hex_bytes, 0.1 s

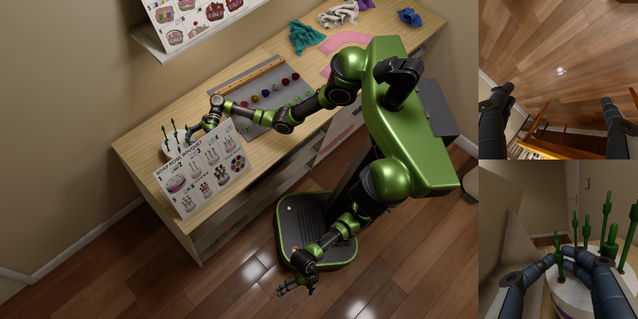R -222 1415 841, -76 15 -63, -63 2 77, 6, tips 0 -12 145, 12 13 146, -12 10 146. L 249 1562 190, -30 88 -37, 94 33 2, 126, tips 0 75 145, 12 -74 147, -12 -74 147. Base. Camera 2367, 1 88 47, 100 -1 0

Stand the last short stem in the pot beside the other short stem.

800800800800800800FFF800800800800800800800800800800800800800800800000800800800800800800800800800800800800
